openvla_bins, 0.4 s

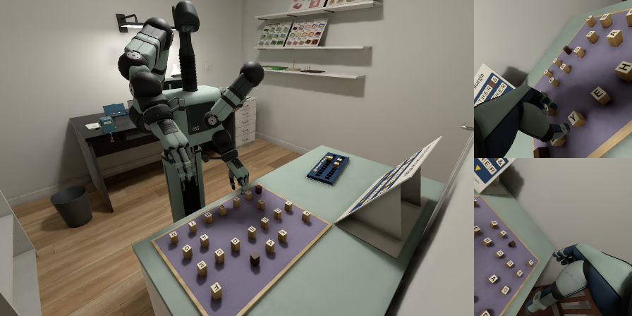R -136 22 534, 1 89 45, 66 33 -67, 81, tips 13 -10 103, 18 89 104, 3 90 105, -11 90 102. L 4 118 827, 1 90 44, -70 -31 64, 20, tips 13 -17 104, 13 -62 105, 6 -37 62, -8 -34 55. Base. Camera 561, -1 -89 -45

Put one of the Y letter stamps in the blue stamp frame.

128 128 128 128 128 128 255 128 128 128 128 128 128 128 128 128 128 128 128 126 150 137 129 131 127 58 128 127 128 128 129 128 128 128 128 128 128 128 128 128 128
